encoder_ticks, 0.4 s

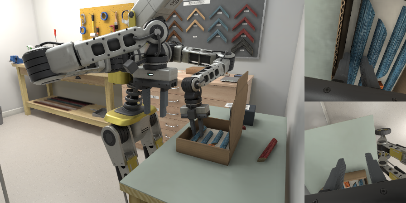R joints 96 81 -77 122 101 -105 -51, 333 -339 221, 0 0 -100, -100 -7 0, 40. L joints 84 9 -105 110 68 -81 19, 336 -21 30, 19 3 -98, 98 6 19, 21. Torso joints 447. Base. Camera 647 -805 417, -55 79 -29, 82 57 -1
3137,2967,1168,3434,3197,853,1464,40,3003,2147,848,3303,2826,1121,2267,21,447,0,0,2048

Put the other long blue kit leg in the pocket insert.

3135,2968,1167,3435,3195,856,1464,40,2994,2163,857,3286,2855,1140,2235,0,449,0,0,2048
